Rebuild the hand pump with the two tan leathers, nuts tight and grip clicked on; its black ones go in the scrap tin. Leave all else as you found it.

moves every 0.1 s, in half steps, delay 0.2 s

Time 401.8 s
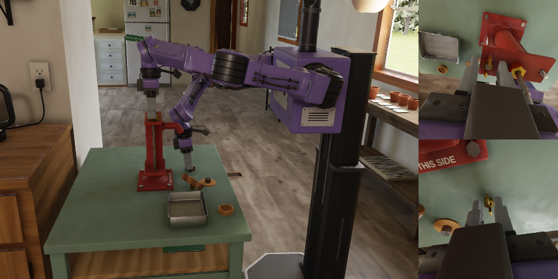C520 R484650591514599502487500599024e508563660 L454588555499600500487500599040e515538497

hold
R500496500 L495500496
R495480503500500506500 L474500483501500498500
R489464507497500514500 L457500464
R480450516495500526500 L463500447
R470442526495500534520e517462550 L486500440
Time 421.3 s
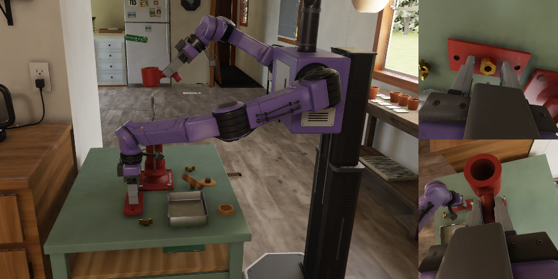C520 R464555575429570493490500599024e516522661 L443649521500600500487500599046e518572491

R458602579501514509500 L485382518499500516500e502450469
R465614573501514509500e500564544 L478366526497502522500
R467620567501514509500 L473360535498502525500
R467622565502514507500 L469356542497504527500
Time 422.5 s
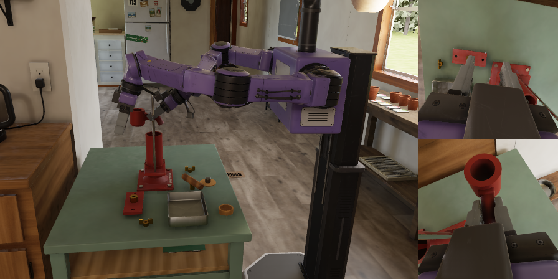C520 R443607608422561511512498599024e516549677 L430592536468595497491500600036e516547490

R476626551502512507500 L462358557497502527500
R480622542502510507500 L462360563499500529500
R485612531502506507500 L462366567499498529500
R491592520 L471376573499496529500e503452585
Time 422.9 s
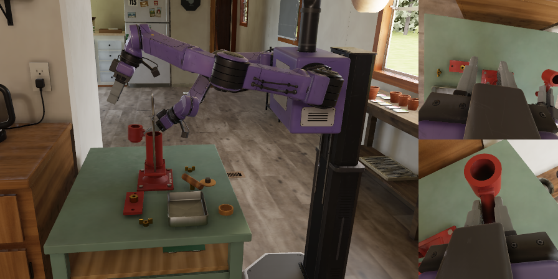C520 R438627617421559517519498598024e515559676 L424569544454589497492500600036e515538498

R497566508 L483392575497496528500e507462578
R501538503 L514430570497496527500
L544470564498494525500
L571510547500494519500
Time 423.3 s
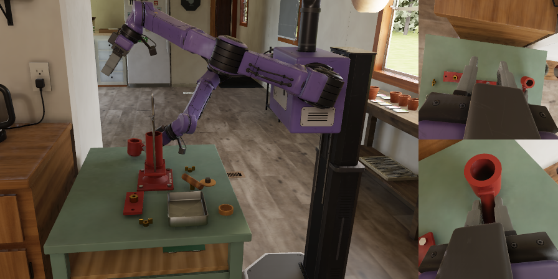C520 R436644622420557519522498598024e514566673 L418549556442581495491500600036e515530511

R503498497501500503500 L586536531500496513500e507500437
L588550519499498508500
L586556514
L579554510499498502500
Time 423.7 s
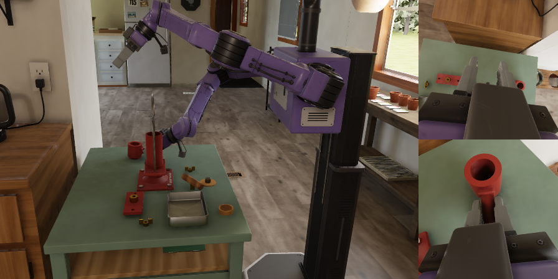C520 R436646622420557519522498598024e514568672 L426547565433574492488500599036e517527507

L573552508499498502500
L570548505e507502468
L566548505499500502500e505504472
L562544504e505502479
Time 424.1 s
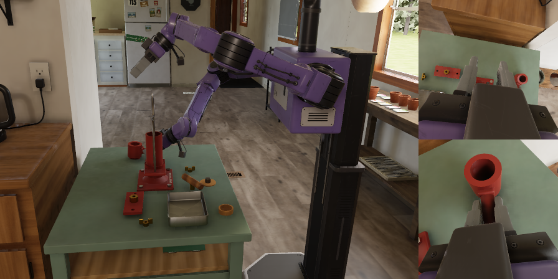C520 R436646622420557519522498598024e514568672 L439556567431571491487500599036e518527499

L556540504499500502500e505500485
L539526503e503500491
hold
hold
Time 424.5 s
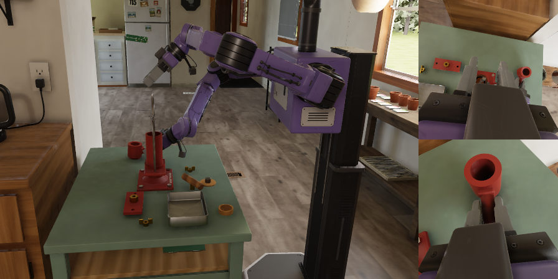C520 R436646622420557519522498598024e514568672 L449563568429570491487500599036e519528495

hold
hold
hold
hold
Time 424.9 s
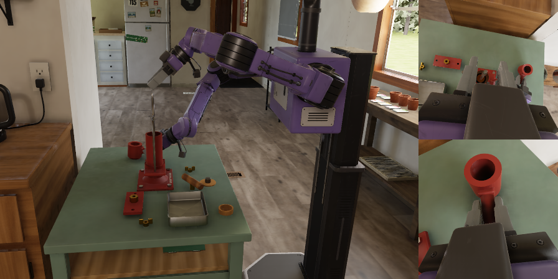C520 R436646622420557519522498598024e514568672 L451565569429570491487500599036e519528495

hold
L503498499
hold
hold
hold
L502500501
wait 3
R502496501500500500520 L501518498
R500500500 L499538497501498498500
R500500500 L499556497
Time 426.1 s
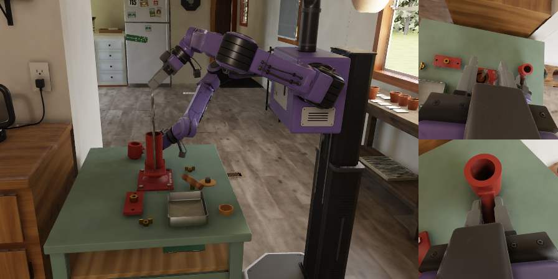C520 R436646621420557519522498598028e514568672 L452565569429570491487500599036e519528495

R503500499 L498564499e490528499
R516488495 L500562500e491530497
R535476491 L500554500e491530497
R554460483499498497500 L500536500e494518498
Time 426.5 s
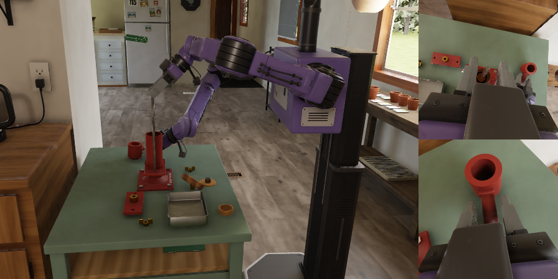C520 R436646621420557519522498598044e514568672 L452573568430571490486500599036e518530495

R565450476498492493500 L502520501500500500464
R562446466496482488500
R550448458495474484522
R537456453496466482500 L500500500
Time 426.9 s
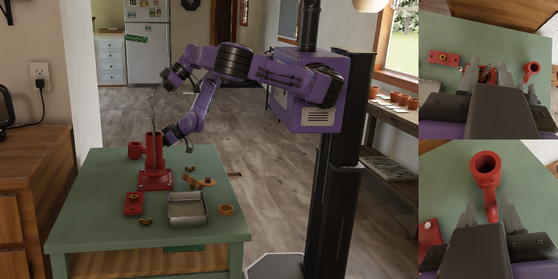C520 R445640619421559517520498598044e515565675 L451579568430571490486500599015e517533494

R527462450496462482500
R521466450497460484500
R517470455499462485500 L500496500
R513478468 L500478500
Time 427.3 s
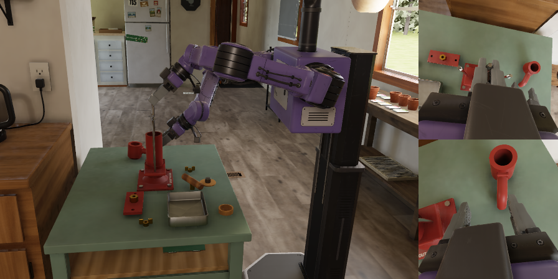C520 R451633611425566502502499600066e517558680 L452579568430571490486500599009e517533495

R508488482500484494500 L500456500
L500426500e511472499
L502404501e513466500
L502386501e516460503
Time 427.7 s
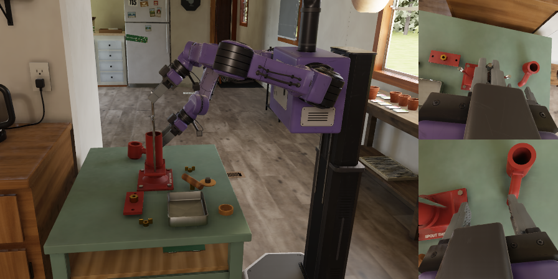C520 R453630607429570491487500599066e518554682 L451576568431572490486500599009e518532495

R500498500 L502382501e517456506
L502392501
L502408501
L503438499
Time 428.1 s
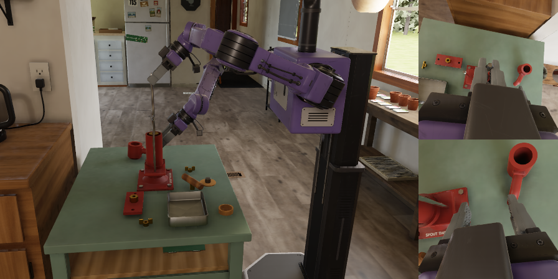C520 R453630606430570490486500599066e518554682 L451559568431572490486500599009e520526495

hold
hold
hold
hold
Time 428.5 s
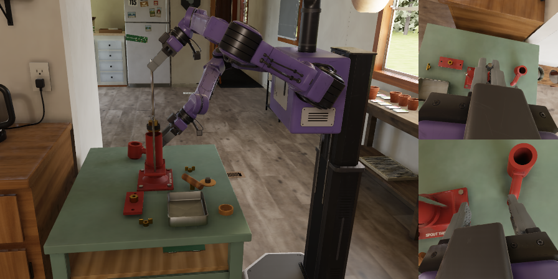C520 R453630606430570490486500599066e518554682 L452550568430571490486500599009e522521497

hold
L480484491
L456474479499502502500e494512500
L429476459e490522492
L414490441e488532485
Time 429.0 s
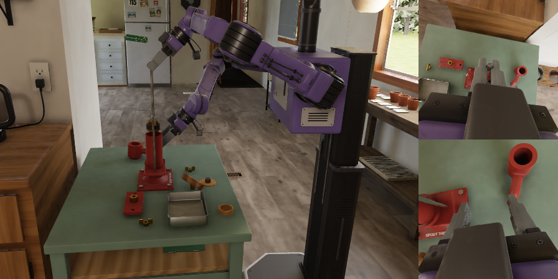C520 R453630606430570490486500599066e518554682 L451549568430571490486500599009e522521497

L412520424
L420550412
L430574407500500500500
L439588405e502558446
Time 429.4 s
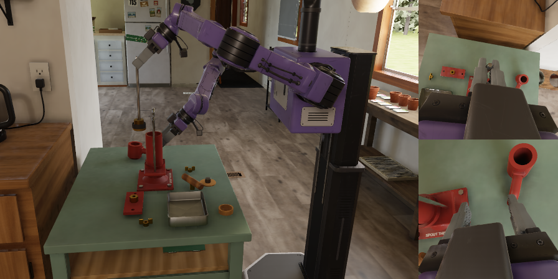C520 R453630606430570490486500599066e518554682 L439547560430571491487500599009e520525495

L445598407e503562448
L451604409e503562453
L454606412e507562456
L456608413
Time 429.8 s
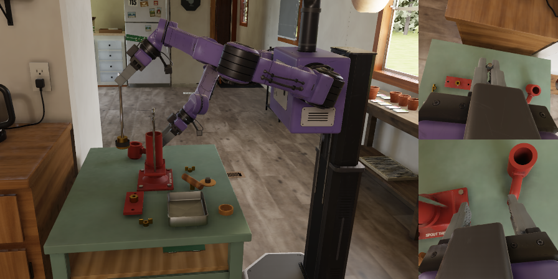C520 R453630606430570490486500599066e518554682 L428560546429570491487500599009e520534487

L458610418
L462612426
L470608439e501548485
L479600455e501544490
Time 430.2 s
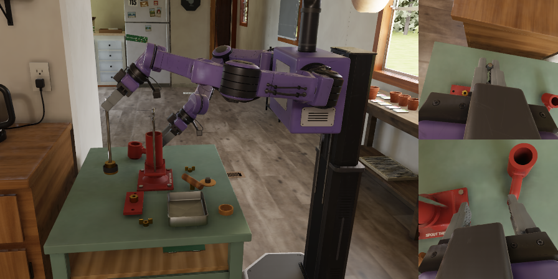C520 R453630606430570490486500599066e518554682 L420578532429570491487500599009e521544480

L488584473e499540496
L496564486
L501540496
L503518499
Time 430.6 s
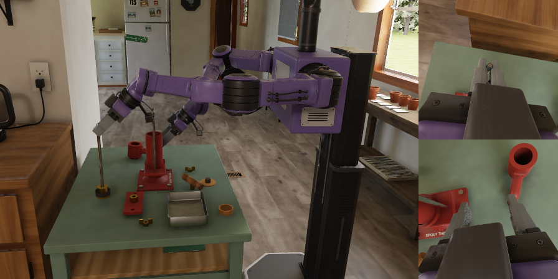C520 R453630606430570490486500599066e518554682 L415594523429570491487500599009e522551478

hold
hold
hold
L502500501500500500527
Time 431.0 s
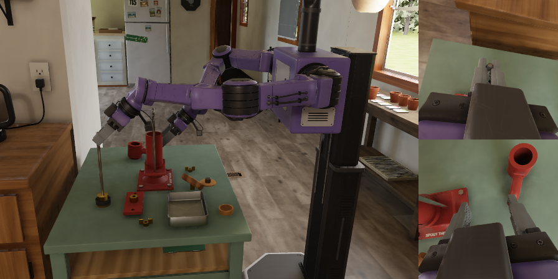C520 R453630606430570490487500599066e518554682 L415600522430571491487500599009e522553478

hold
hold
hold
L508492501
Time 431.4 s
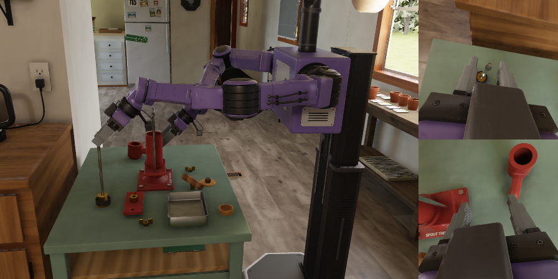C520 R453630606430570490486500599066e518554682 L415599522430571491487500599036e522553478

L527474503
L545460505
L561458508
L559484507
L549528506e517508476
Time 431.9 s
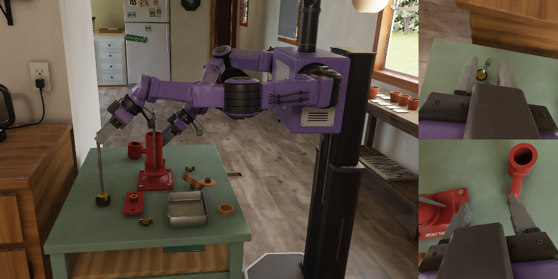C520 R453630606430570490486500599066e518554682 L419597523430571491487500599036e523551476

L530574504501500498514e506532487
L516608501e501548498
L506628500500500500500
L502636501
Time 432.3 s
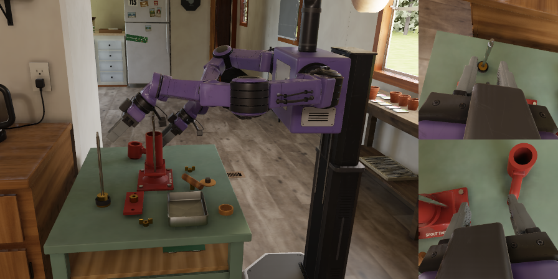C520 R453630606430570490486500599066e518554682 L427598524430571491487500599044e526551472

L498636499
L497634501e490558524
L496622499e492558525
L498602499
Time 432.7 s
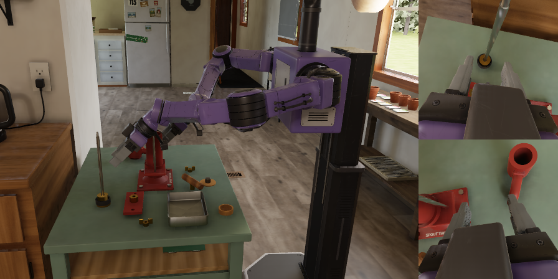C520 R453630606430570490486500599066e518554682 L427619524430571491487500599050e525559473

L498572499
L500540500
hold
hold
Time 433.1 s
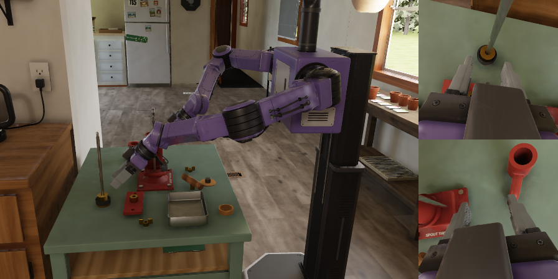C520 R453630606430570490486500599066e518554682 L426636524430571491487500599050e524567477

hold
hold
R515486482 L485508499
R529470463e492494491 L470518496
R548450438e484488478 L455528495
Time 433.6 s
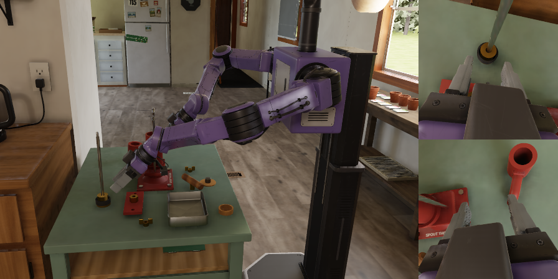C520 R453630606430570490486500599066e518554682 L426638524430571491487500599050e524568477

R559436421 L448532493
R564428406 L449532493
R561424400 L454528493
R552424395 L470518496
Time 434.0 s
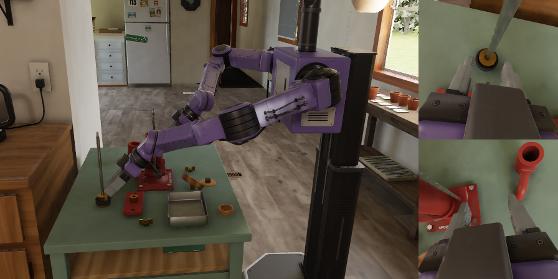C520 R459623599430570490486500599066e516552679 L420642523430571491487500599050e521570482

R536424394e464464414 L484510497500500500460
R506432401e469474418 L494504498500500500460
R473444413 L498502499500500500467
R437458436
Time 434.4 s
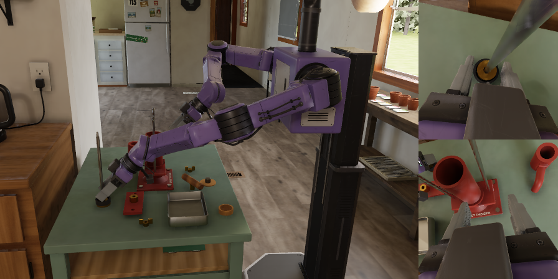C520 R468611583430570490487500599066e511546667 L415645522430571491487500599033e519572488

R416472457
R412482472e491506470
R423490484e493510477 L500498500
R448496491 L500484500
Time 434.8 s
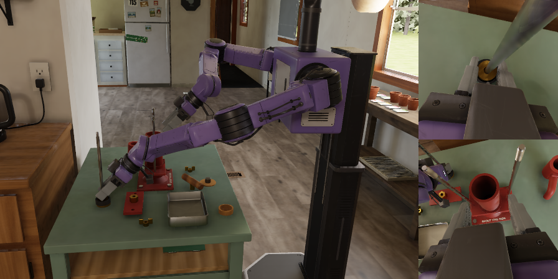C520 R461604571430571491487500599066e507544657 L414645522430571491487500599033e519572488

L500462500
L500434500
L500414500
L500400500e505458472
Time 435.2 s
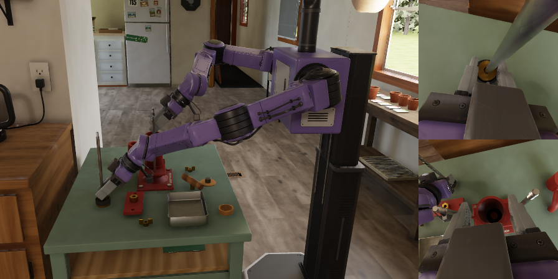C520 R451603568430571491487500599066e506545654 L414644522430571491487500599033e519571487

R499500502 L499392502e505456474
L500386500e507456473
L500386500
L500384500
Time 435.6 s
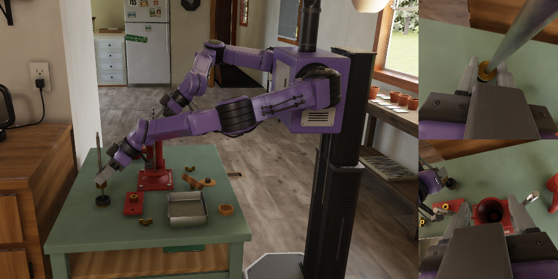C520 R451602568430570490487500599066e506545654 L414629522430571491487500599033e520565483

L500384500
L500384500
L499384502e502456494
L499384502e504462495
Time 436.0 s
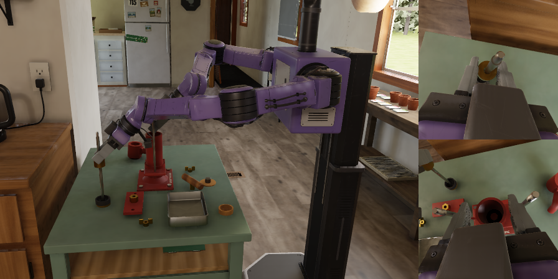C520 R451602568430570490486500599066e506545654 L414611522430571491487500599033e521557480

L500388500
L502400501
L502418501
L502446501
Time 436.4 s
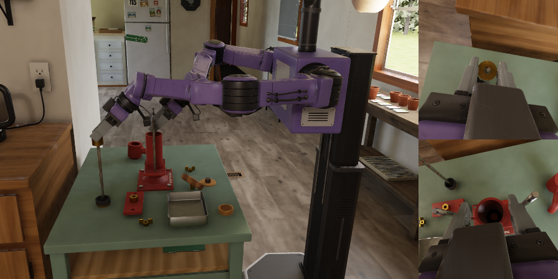C520 R451602568430570490486500599066e506545654 L414593522430571491487500599033e521550479

L500472500
hold
hold
hold
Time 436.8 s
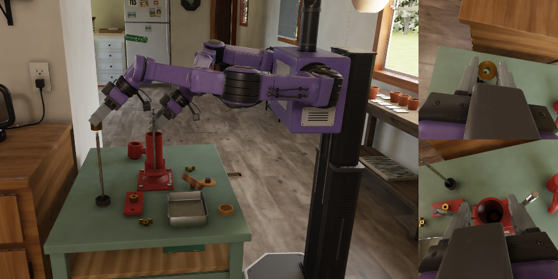C520 R451602569430570490487500599066e506545654 L415583522430571491487500599033e522546479

hold
R500514500 L528490499500508500500
R500530500 L559484495500518500500
R501544498 L596490490500532500500e567506409
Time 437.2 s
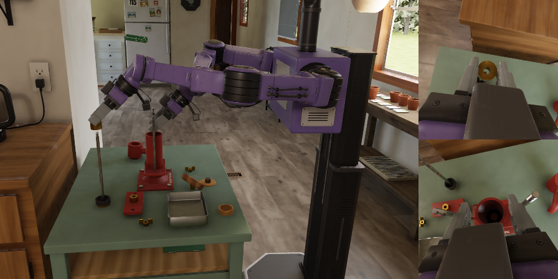C520 R451602568430570490486500599066e506545654 L414583522430571491487500599033e522545479

R503548499 L621506486500542500500e587518394
R503546499 L634530486500548500500e602530391
R502540501 L635550487500552500500
R500526500 L632568490500552500500
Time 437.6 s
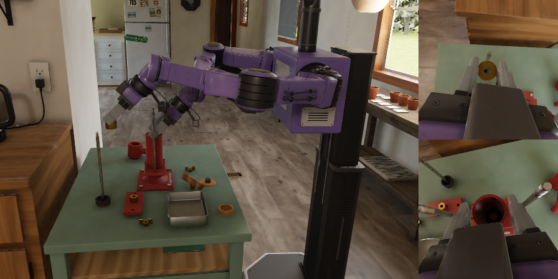C520 R450609568430570491487500599066e506547653 L429582521429571503504500600033e530546468

R499514502500502500460 L632580490501554498500
R500506500500502500460 L632586490501554498500
R502504501500500500490 L631588487501554498500
R500504500500500500490 L631590487500552500500
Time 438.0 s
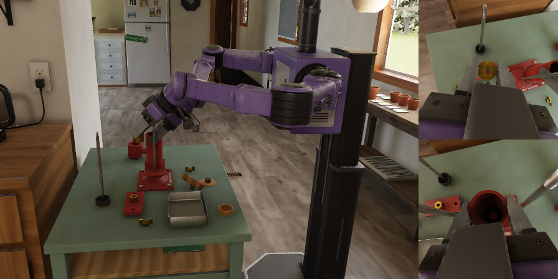C520 R450613568430570491487500599059e506550652 L449593519433571522532500595033e548551453

R500504500500500500490 L629590487500552500500
L629590487500552500500
R500500500 L629590487500552500500
R500488500 L629590487500552500500
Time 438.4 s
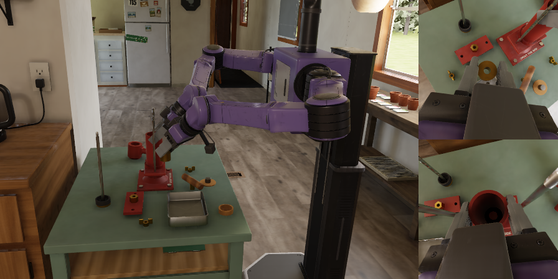C520 R450613568429570491487500599060e506550652 L470607517442571540557500582033e566555445

R500474500 L631590487500552500500
R500460500e503484510 L632590490500548500500
R502448501e503482510 L632590492500544500500e564494498
R504456501 L627588499502536501500e550490502
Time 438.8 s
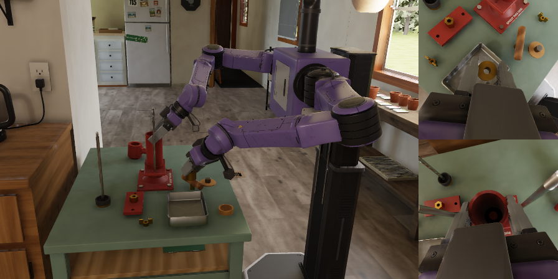C520 R450612568430571491487500599060e506549652 L490622515456571555578500562033e582557443

L618588502500528500500
R502486501 L593582506500518500500
L566570505
L539546505
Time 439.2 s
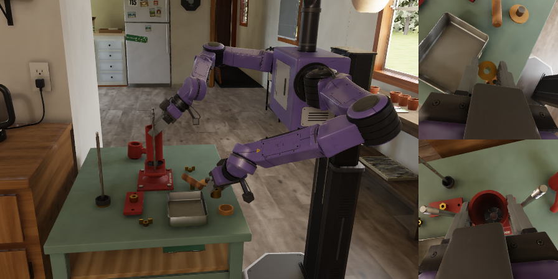C520 R450606568430571491487500599060e506547653 L510636515467571562589500546033e591556444

hold
L508508501500502500500
hold
L502500501
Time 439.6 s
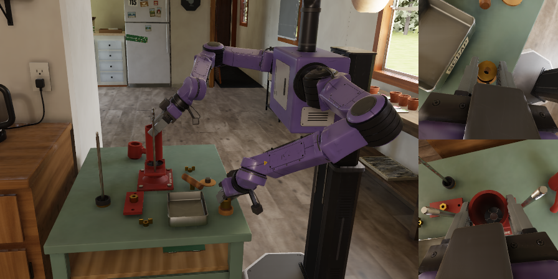C520 R450606568430571491487500599060e506547653 L516643516469571563590501544033e591556444

hold
hold
L502502501
L502508501
L502512501
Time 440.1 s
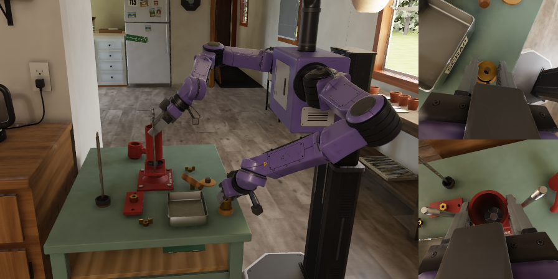C520 R450606568430571491487500599060e506547653 L516644516469571564590500543033e591556444

L500514500
L500514500
L503514499
L503514499
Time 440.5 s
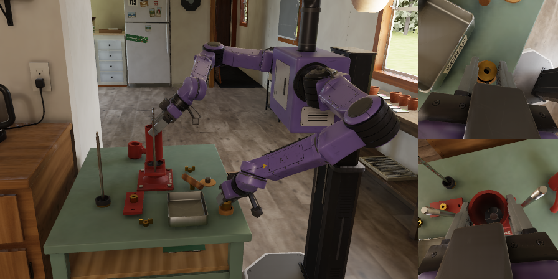C520 R450606568430571491487500599060e506547653 L516646516469571564590500543033e590557444

L502510501
L502506501
L502498501
hold
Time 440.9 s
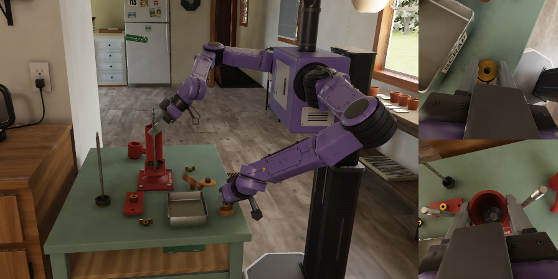C520 R450606568430570491487500599060e506547653 L516648516469571564590500543033e588557444

hold
hold
hold
hold
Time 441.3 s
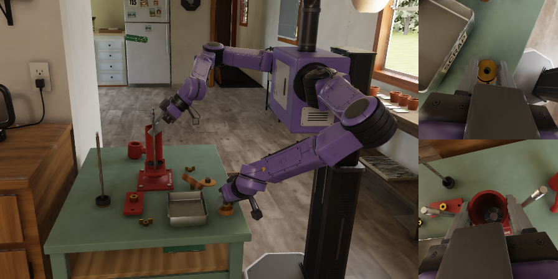C520 R450606568430571491487500599060e506547653 L516648516469571564590500543033e588557443

R530488506500502500500
R557482513500504500500
R583476530499508502500e510476527
R591478550499510502500e515478543 L502498501500500500500
R576490581499514502500e522486567
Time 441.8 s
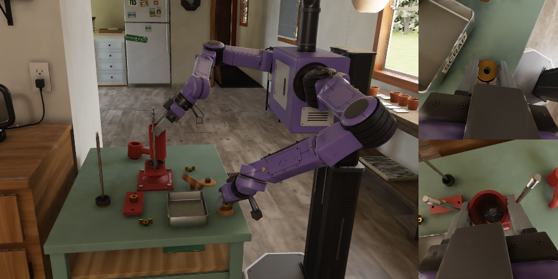C520 R455605569430571492488500599060e506546654 L516648516469571564590500543033e588557443

R552504608500516500500e531494584
R521524630500516500500e539510596
R496540636500516500500
R476560631499516502500
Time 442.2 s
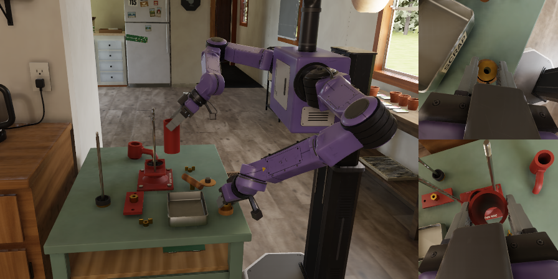C520 R466604582429570496495500600060e509543663 L516648516469571564590500543033e588557443

R464574619499516502500
R463588595502514501500
R467596571502510501500e512548521
R479586544e502542507
